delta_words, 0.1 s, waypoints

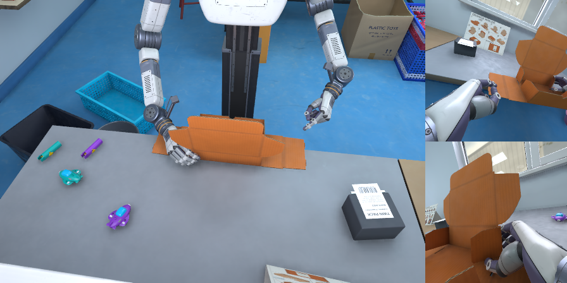R -66 825 703, 81 51 -30, -9 -39 -92, 42, tips 18 19 124, 20 79 125, 4 73 125, -12 71 122, -27 73 109. L 325 806 854, -82 57 -9, -11 1 99, 0, tips 33 -78 95, 29 -110 122, 5 -40 64, -10 -38 58, -22 -38 55. Base. Camera 1608, -1 74 68, 100 1 0

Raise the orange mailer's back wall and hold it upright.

R up 2 tipaway 0 open 1t500499500i500501500m500500499r500500500l500500500 L left 1 near 1 tipaway 0i500501500m500500501r500500500l500500500 B500500500
